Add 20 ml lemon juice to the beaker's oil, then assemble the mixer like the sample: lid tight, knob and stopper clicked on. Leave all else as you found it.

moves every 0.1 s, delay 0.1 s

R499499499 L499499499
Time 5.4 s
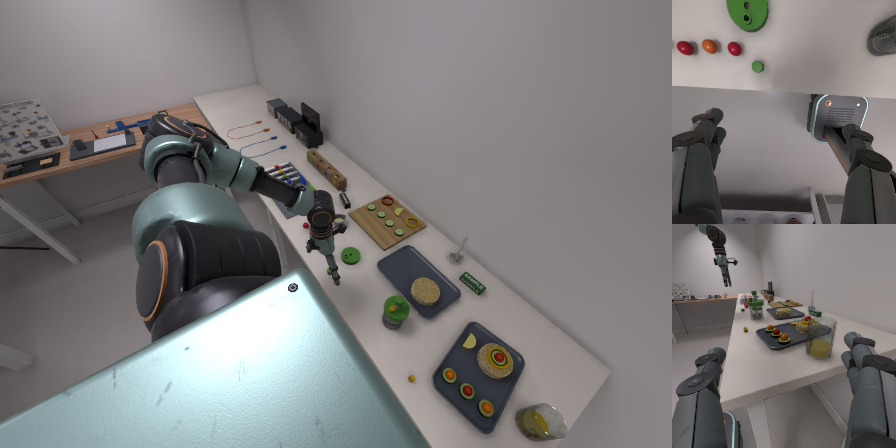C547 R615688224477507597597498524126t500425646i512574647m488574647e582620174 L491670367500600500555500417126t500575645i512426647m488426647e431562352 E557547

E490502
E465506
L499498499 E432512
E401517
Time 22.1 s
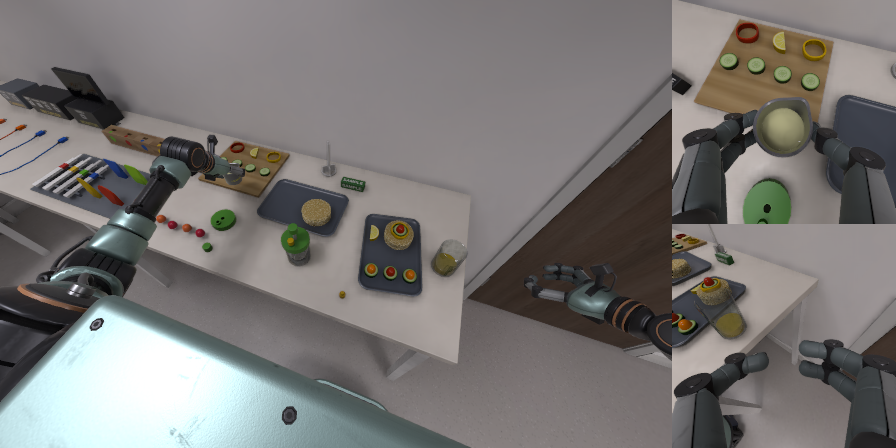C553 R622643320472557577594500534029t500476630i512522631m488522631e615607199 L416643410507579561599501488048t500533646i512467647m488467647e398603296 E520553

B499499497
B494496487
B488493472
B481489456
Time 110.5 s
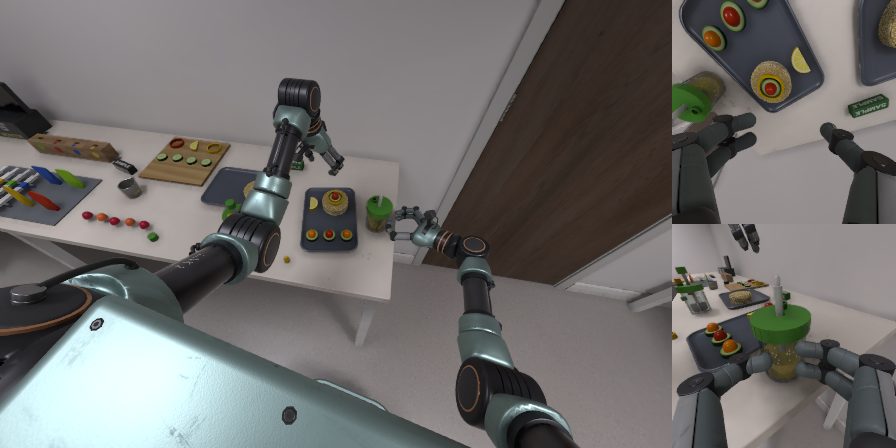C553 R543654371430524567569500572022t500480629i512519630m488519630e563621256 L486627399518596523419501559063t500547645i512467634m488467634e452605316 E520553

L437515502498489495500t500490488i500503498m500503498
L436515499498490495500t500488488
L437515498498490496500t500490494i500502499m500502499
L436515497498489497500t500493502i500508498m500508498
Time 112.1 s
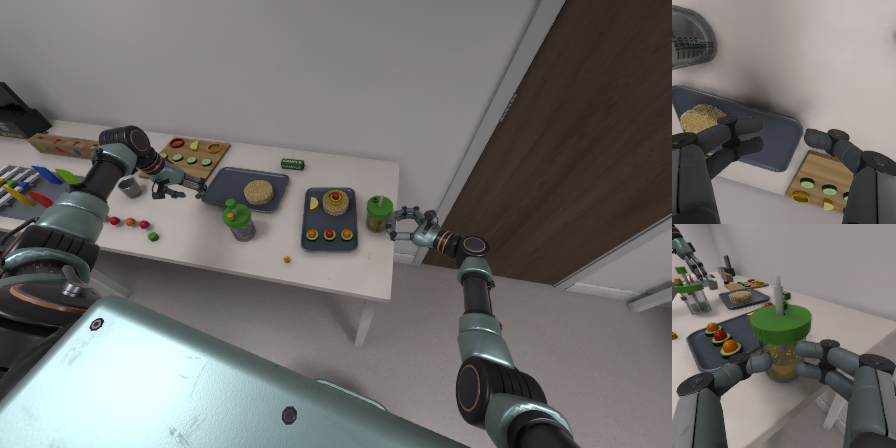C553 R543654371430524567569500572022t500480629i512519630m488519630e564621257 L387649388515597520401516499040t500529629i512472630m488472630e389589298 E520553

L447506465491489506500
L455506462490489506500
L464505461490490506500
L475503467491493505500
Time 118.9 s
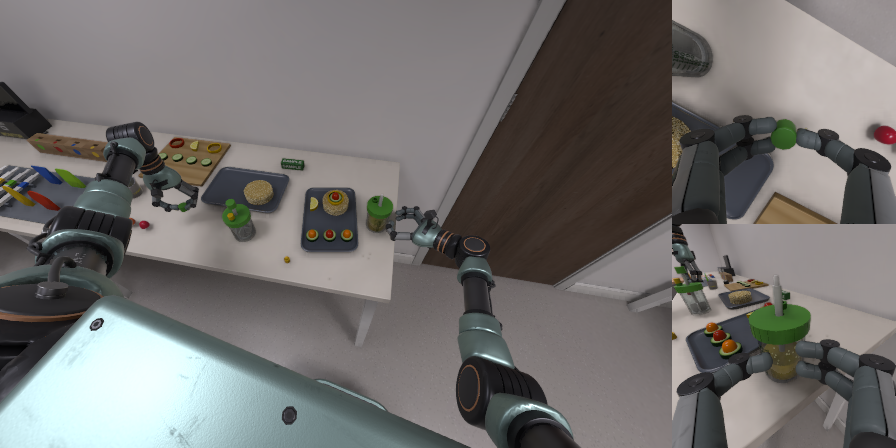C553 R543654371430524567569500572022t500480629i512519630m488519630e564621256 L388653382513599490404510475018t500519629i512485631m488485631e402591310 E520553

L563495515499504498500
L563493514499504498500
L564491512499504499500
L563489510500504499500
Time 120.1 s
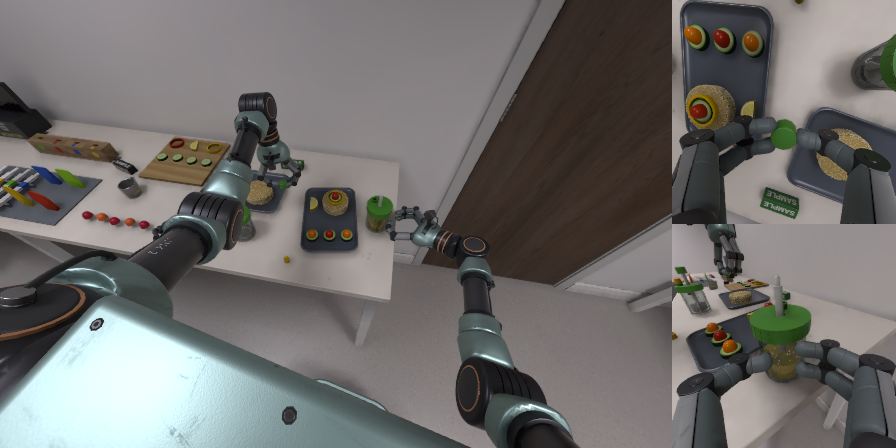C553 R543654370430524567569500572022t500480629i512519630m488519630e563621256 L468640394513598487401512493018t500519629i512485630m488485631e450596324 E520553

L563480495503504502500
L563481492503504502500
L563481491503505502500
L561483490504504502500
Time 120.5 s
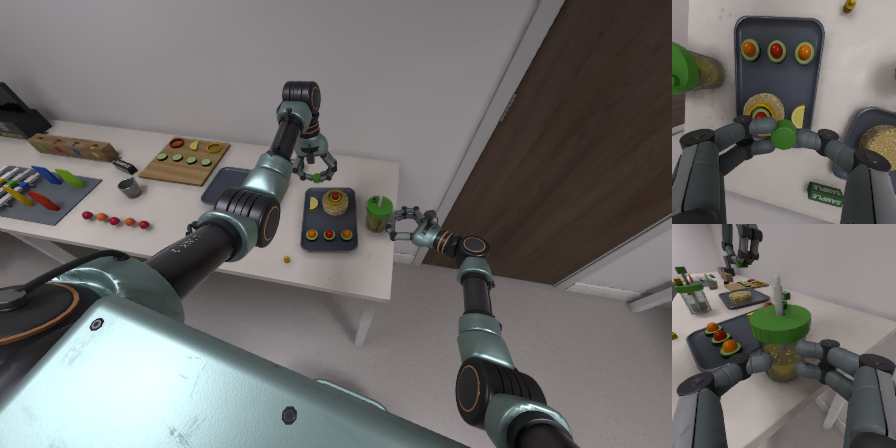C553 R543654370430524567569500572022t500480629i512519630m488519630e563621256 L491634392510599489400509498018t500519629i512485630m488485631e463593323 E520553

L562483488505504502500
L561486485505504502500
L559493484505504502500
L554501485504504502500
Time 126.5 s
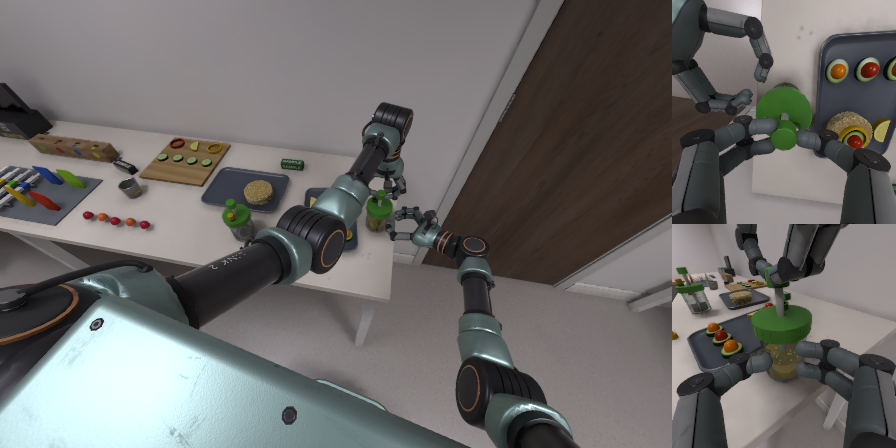C553 R543653371430524567569500572022t500480629i512519630m488519630e563621257 L534638379504600501401503510017t500519629i512485630m488485630e490592312 E520553

L498517499t500482490m500515493
L498519499i500514493
L498519499498500501500
hold
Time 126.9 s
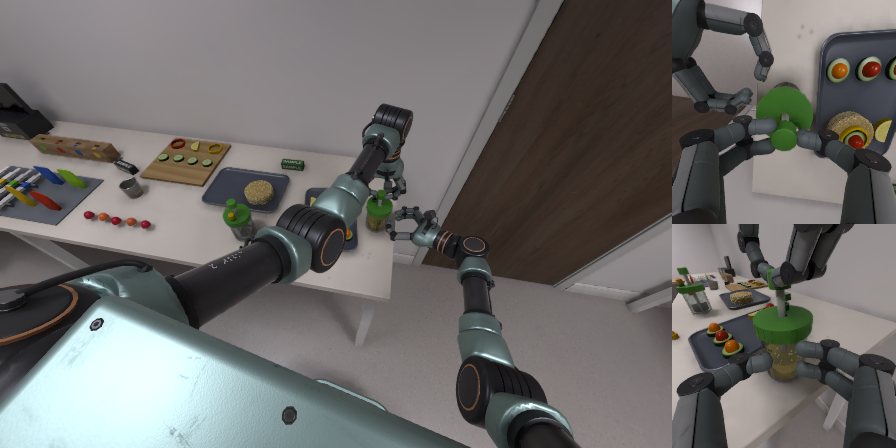C553 R543653372430524567569500572022t500480629i512519630m488519630e564621259 L534638380504600502401504510018t500519628i512485629m488485629e491591313 E520553

hold
hold
L499501500t500487494i500510496m500511496
L498500499t500496498i500503499m500504499
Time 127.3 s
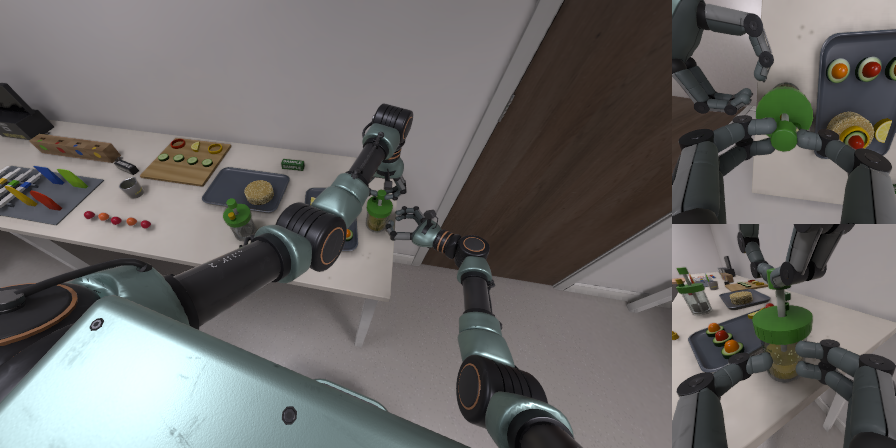C553 R543653372430524567569500572022t500480629i512519630m488519630e564621259 L534638380504600501401504510018t500519628i512485629m488485629e491591313 E520553

Lt500501500i500499500m500499500
L497502496t500503500i500498500m500498500
Lt500504500i500496500m500497500
Lt500505500i500496500m500496500
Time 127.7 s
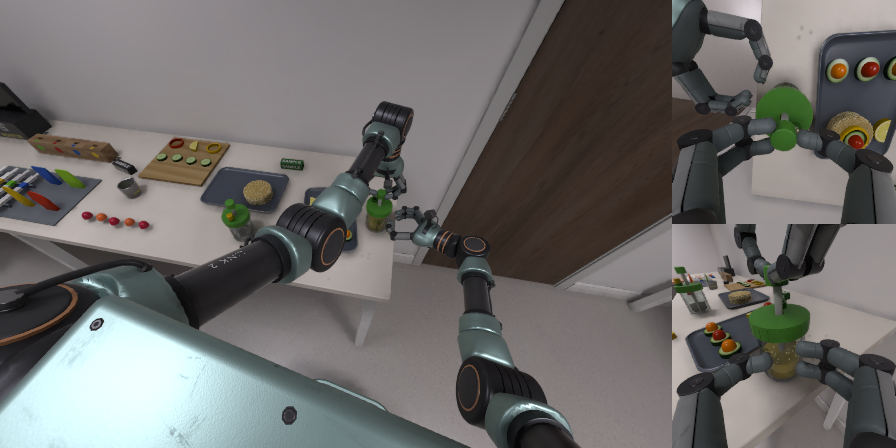C553 R543654371430524567569500572022t500480629i512519630m488519630e563621256 L533638379503600500401503510020t500520628i512484629m488484629e490592311 E520553

Lm500496500
Lt500501500
Li500497500m500497500
Lt500500501i500497501m500497501
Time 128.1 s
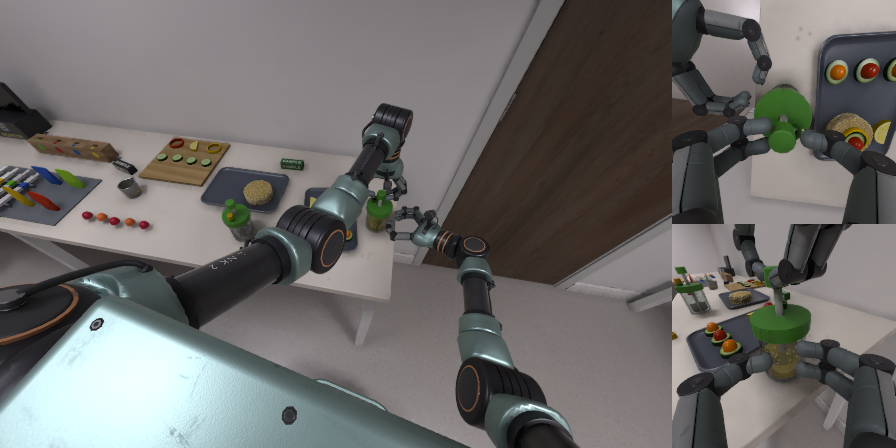C553 R543654370430524567569500572022t500480629i512519630m488519630e563621256 L533639378503600500401503510028t500525628i512480629m488480630e490592311 E520553

hold
Lt500500501i500498501
Lt500500501
hold
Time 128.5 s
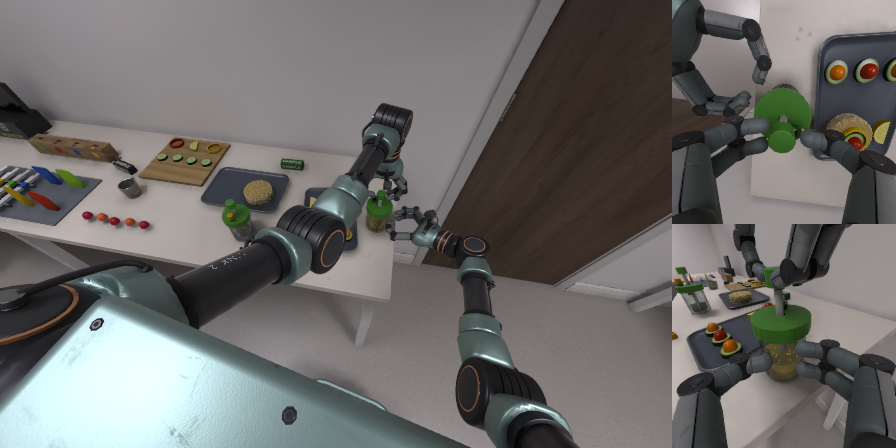C553 R543653371430524567569500572022t500480629i512519630m488519630e563621256 L533639378503600500401503510031t500525629i512477630m488477630e490592311 E520553

hold
hold
R502494500498501498500 L499490499
R505488502495501496500 L499481500501500499500
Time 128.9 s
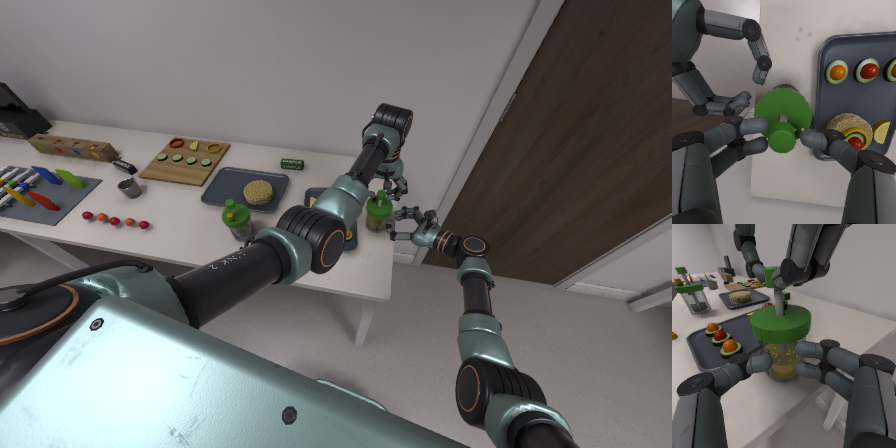C553 R543653371430524567569500572022t500480629i512519630m488519630e563621256 L533638378503600500401503510031t500525629i512477630m488477630e490592311 E520553

R509480504492502493500 L498476505505500497500
R514474506488503491500 L495478512510500493500
R518466509485505488500 L490488519515500489500
R521461511482506485500 L487499524518500487500
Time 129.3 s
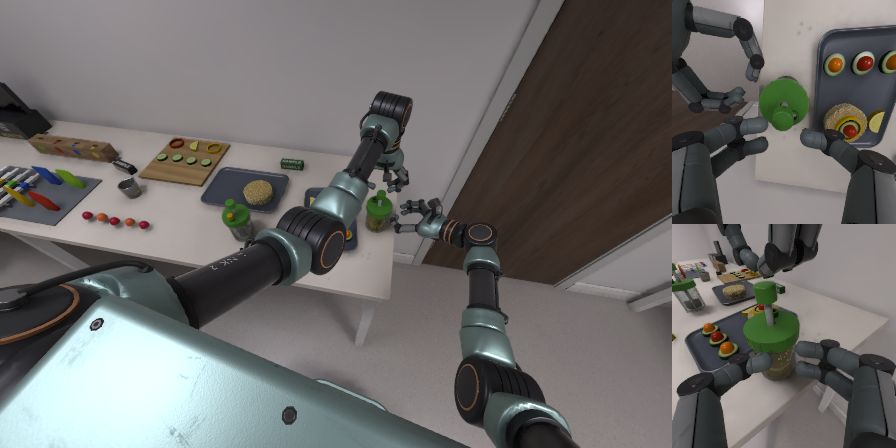C553 R547647372434537565571502570022t500480629i512519630m488519630e562621257 L533631381508599507401507510031t500525629i512477630m488477630e489593310 E520553

R522458512481506484500 L485507525520500486500
R523459512481506485500 L484508524520500486500
R519465510483505487500 L485507519518500488500
R515473507487504489500 L489503514514500490500
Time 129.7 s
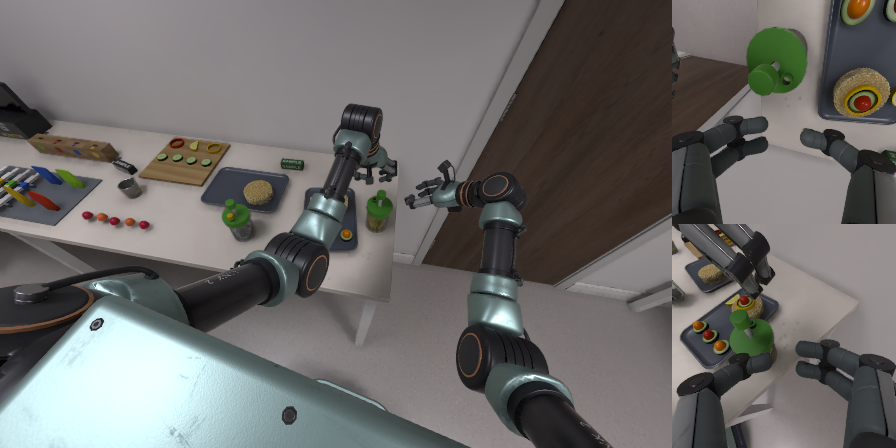C553 R558630378452568556578504563022t500480629i512519630m488519630e564609272 L527632393528589535404524515031t500525629i512477630m488477630e479609303 E520553

R511481504491503492500 L492500509510500493500
R508487502494502495500 L494498505507500496500
R503493500497501498500 L497498501504500498500
L499499500
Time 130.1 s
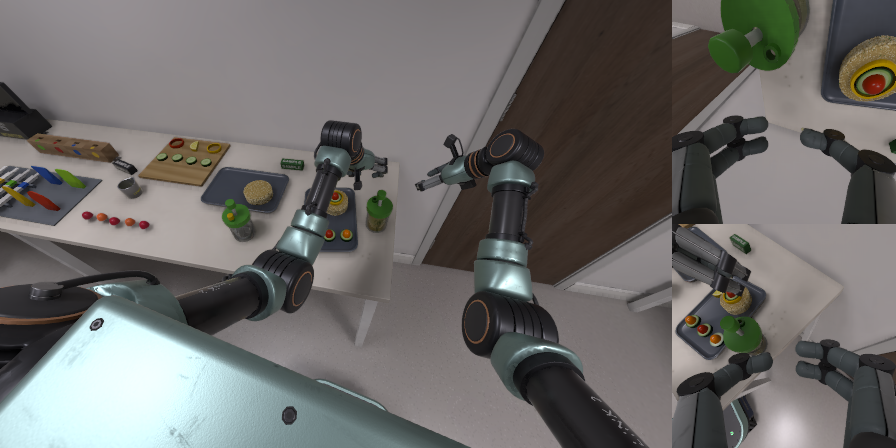C553 R562623380461579548581503559022t500480629i512519630m488519630e565602278 L524632397535581546407530519031t500525629i512477630m488477630e475613301 E520553

hold
hold
hold
hold
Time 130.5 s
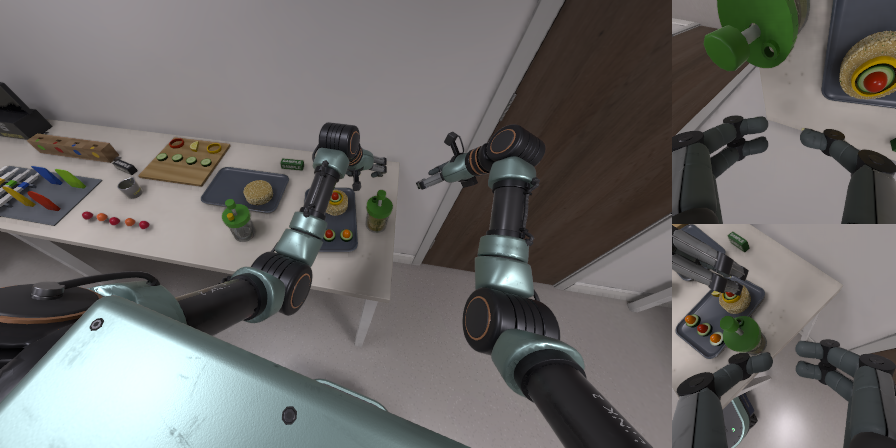C553 R562623380462579548581504559022t500480629i512519630m488519630e565602278 L524632397536581547407531519031t500525629i512477630m488477630e475613301 E520553

L501499499
R499500498
hold
hold
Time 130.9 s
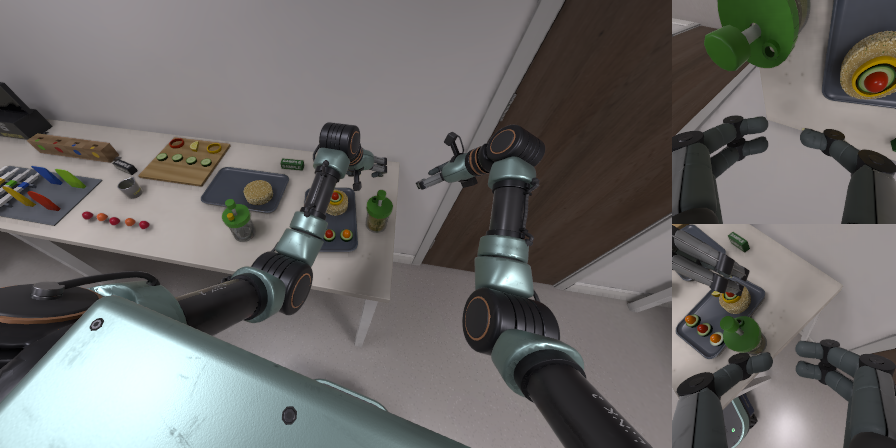C553 R562623379461579548581504559022t500480629i512519630m488519630e565602278 L524632397536581547407530519031t500525629i512477630m488477630e475613301 E520553

hold
B500499501
B500496507
B499489519
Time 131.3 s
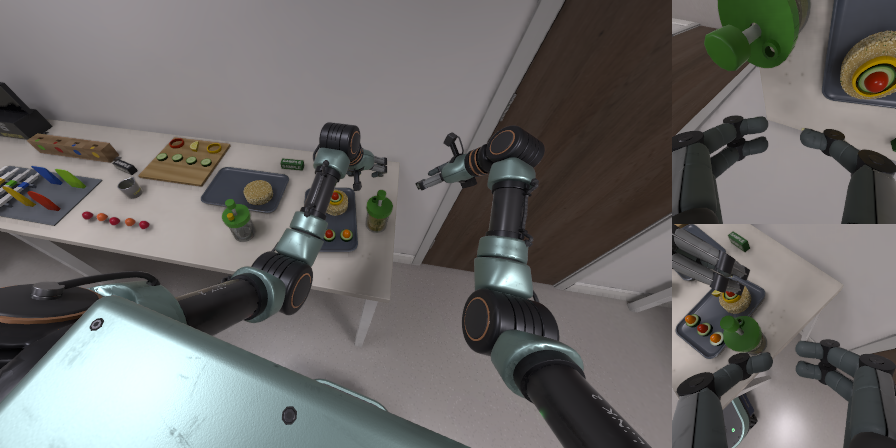C553 R562623379461579548581504559022t500480629i512519630m488519630e565602278 L524632397536581547407531519031t500525629i512477630m488477630e475613300 E520553

B499480533
B499472545
B500465556
B500461565
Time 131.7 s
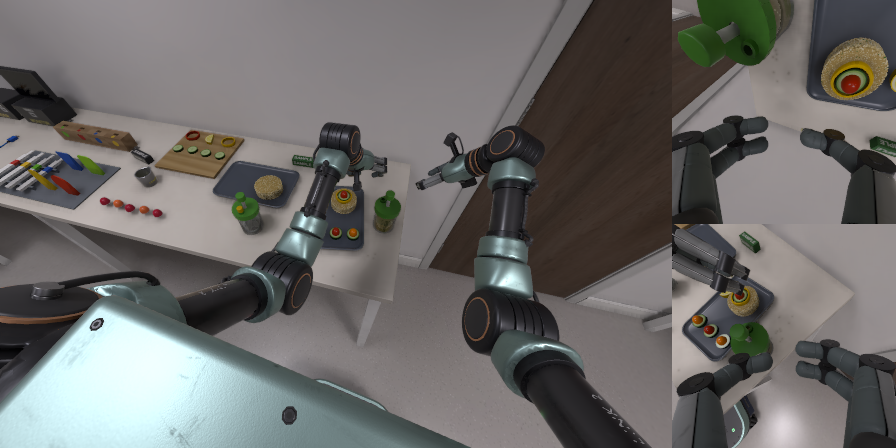C553 R562623379462579548581503559022t500480629i512519630m488519630e566602278 L525632397536581547407531519031t500525629i512477630m488477630e476613299 E520553

B501456572
B501452579
B501451580
B501451582
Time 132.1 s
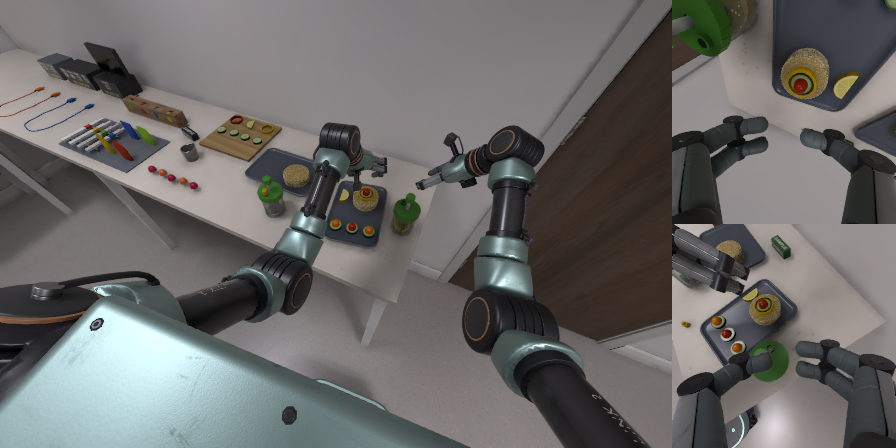C553 R562623379462579548581503559022t500480629i512519630m488519630e565602278 L524632397536581547407531519031t500525629i512477630m488477630e475613301 E520553

B501452581
B501455576
B501459569
R499499500 B500463561
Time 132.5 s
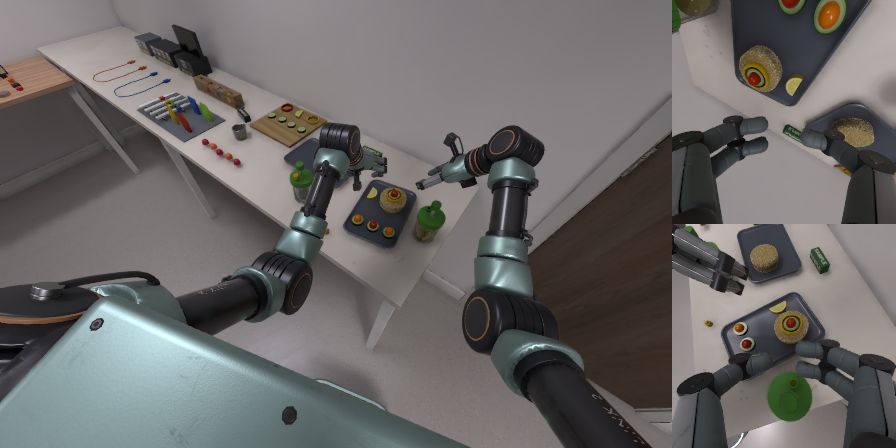C553 R562623380461579548581504559022t500480629i512519630m488519630e565602279 L524632398536581547407531519031t500525629i512477630m488477630e475613300 E520553

B500470549
B499477538
B500485527
B500493513
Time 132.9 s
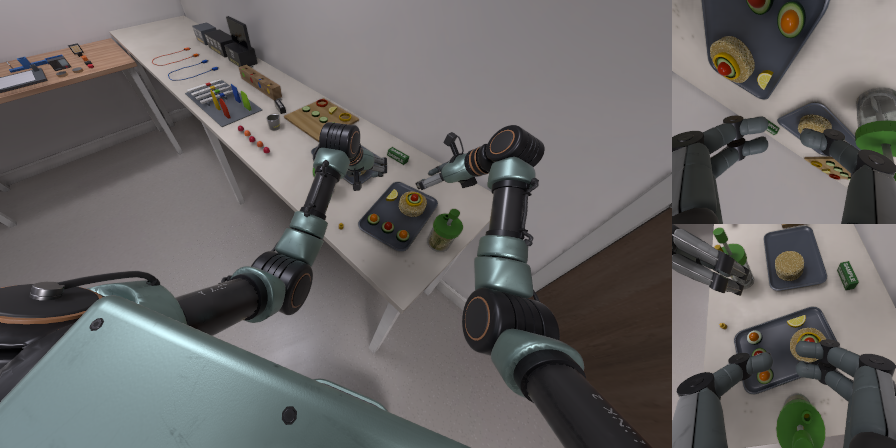C553 R562623380461579548581504559022t500480629i512519630m488519630e564602278 L524632398536581547407530519031t500525629i512477630m488477630e474613301 E520553

hold
hold
hold
hold
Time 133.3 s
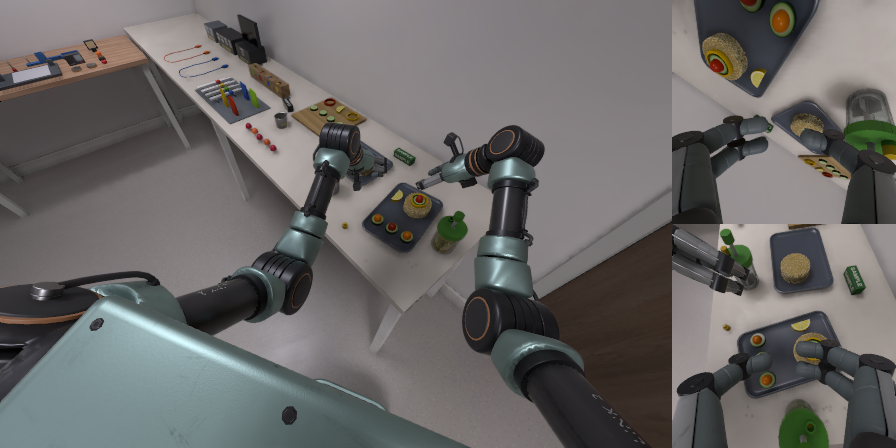C553 R562623379461579548581504559022t500480629i512519630m488519630e565602278 L524633397536581547407531519031t500525629i512477630m488477630e475613300 E520553

hold
hold
hold
hold
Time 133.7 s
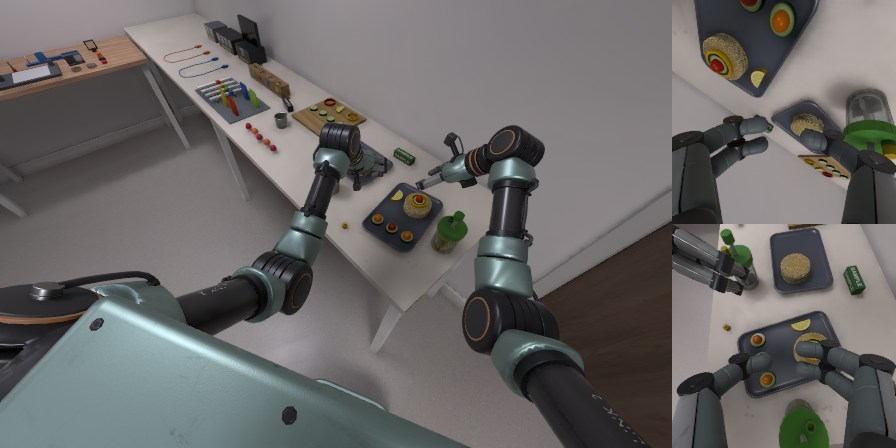C553 R562623379461579548581504559022t500480629i512519630m488519630e565602278 L524632397536581547407530519031t500525629i512477630m488477630e475613301 E520553

L498500497500503501500
L496502495499506503500
L494505492498510506500
L492508490497514509500
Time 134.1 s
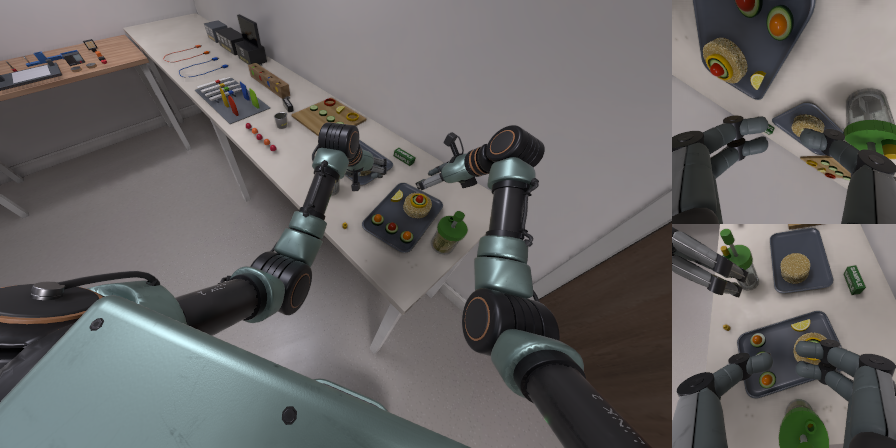C553 R562623379461579548581504559022t500480629i512519630m488519630e565602278 L524633397536582545407529522031t500525629i512477630m488477630e474613301 E520553

L490511487495519511500
L488513485494523513500
L486515483494526515500
L485517481494529517500
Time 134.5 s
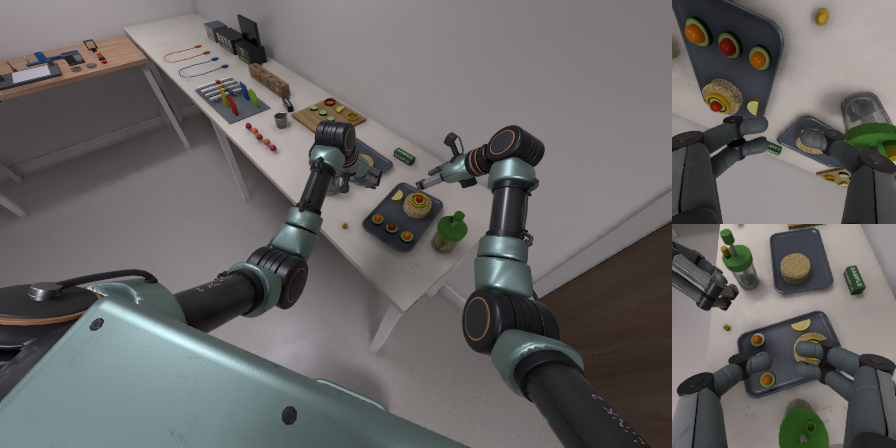C553 R562623379461579548581504559022t500480629i512519630m488519630e565602278 L519639391532590529413516548031t500525629i512477630m488477630e472611304 E520553

L485518479493531518500
L486517479493530518500
L487516481494528516500
L488514483495524514500
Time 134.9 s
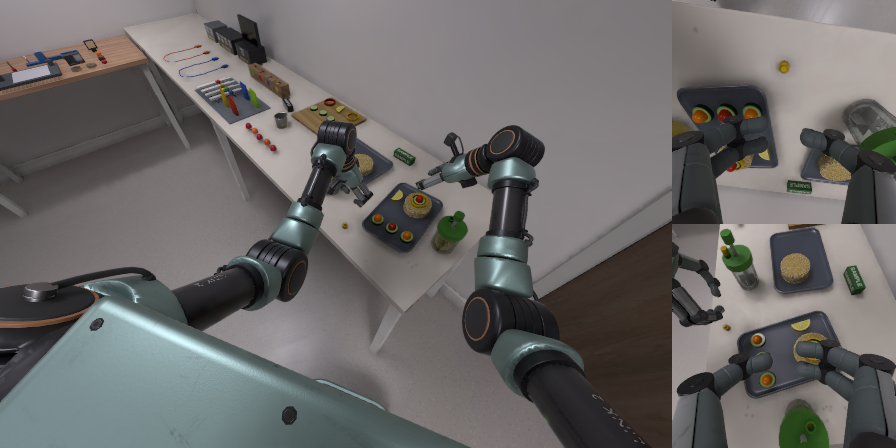C553 R562623379461579548581503559022t500480629i512519630m488519630e565602278 L513646383517598510438503578031t500525629i512477630m488477630e474610305 E520553

L490512486495520511500
L493509489496516509500
L495506492498511507500
L497503494499507505500
